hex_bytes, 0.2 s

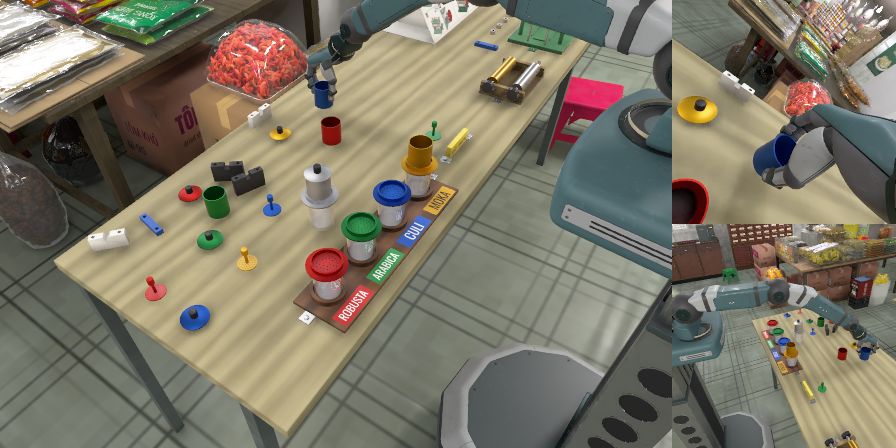R -66 701 1167, -1 100 2, -66 -2 75, 42, tips 16 14 124, 24 72 125, 6 72 125. Base. Camera 775, -3 71 70, 100 5 0

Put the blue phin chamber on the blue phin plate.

88A6A265D81480E7C2B61800800800800800800800800800800800800
